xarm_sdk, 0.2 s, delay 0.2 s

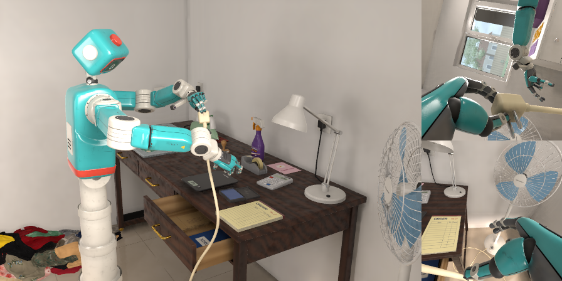R 308 -415 423, 29 57 -77, 82 -56 -10, 59, tips 10 -3 82, 16 65 82, 4 65 83, -7 27 44, -14 26 39. L 321 -243 562, 18 -70 -69, 31 71 -63, 19, tips 9 -14 82, 15 -42 83, 4 -43 83, -6 -28 37, -14 -27 33. Camera -281 -1344 832, 48 83 -28, 87 -50 0
right.set_servo_cartesian([307.9, -415.3, 423.3, -172.5, -38.9, 51.3])
right.set_gripper_position(784)
right.move_thumb(9.9, -3.1, 82.3)
right.move_index(15.6, 65.4, 82.5)
right.move_middle(4.0, 65.2, 82.8)
right.move_ring(-6.5, 26.5, 43.7)
right.move_little(-14.3, 26.2, 39.1)
left.set_servo_cartesian([320.8, -242.7, 561.8, -137.6, 20.4, 173.8])
left.set_gripper_position(258)
left.move_thumb(9.2, -13.7, 82.1)
left.move_index(14.8, -42.3, 82.6)
left.move_middle(4.4, -43.4, 83.0)
left.move_ring(-6.1, -28.0, 37.2)
left.move_little(-14.0, -27.5, 33.3)

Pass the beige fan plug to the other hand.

right.set_servo_cartesian([314.6, -375.9, 498.2, -185.0, -49.5, 70.9])
right.set_gripper_position(786)
right.move_thumb(10.0, -3.6, 82.4)
right.move_index(15.4, 66.0, 82.5)
right.move_ring(-6.6, 26.8, 43.0)
right.move_little(-13.9, 26.2, 38.4)
left.set_servo_cartesian([320.8, -242.8, 562.3, -137.4, 20.3, 173.9])
left.set_gripper_position(57)
left.move_thumb(14.7, -40.5, 72.3)
left.move_index(13.5, -30.1, 77.8)
left.move_middle(3.2, -30.2, 76.4)
left.move_ring(-6.2, -27.6, 37.6)
left.move_little(-13.8, -27.5, 33.1)
